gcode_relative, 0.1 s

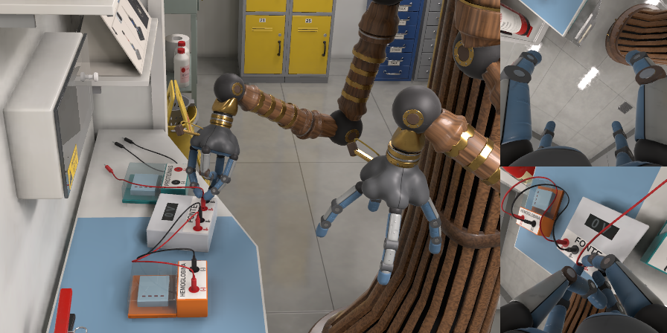R 608 -78 109, 33 45 -83, -50 -66 -56, 0, tips 0 35 121, 10 -2 178, 0 39 179, -11 -2 179. L 372 455 317, 9 -5 -99, -31 -95 2, 195, tips 0 110 179, 110 0 179, 0 -110 179, -110 0 179. Base. Camera 911 1438 1127, -23 -82 -52, -97 25 3

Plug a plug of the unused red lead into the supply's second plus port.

T1 G91 G1 X0.0 Y0.2 Z-1.6 A-2.3 B1.8 C0.1 S0.0
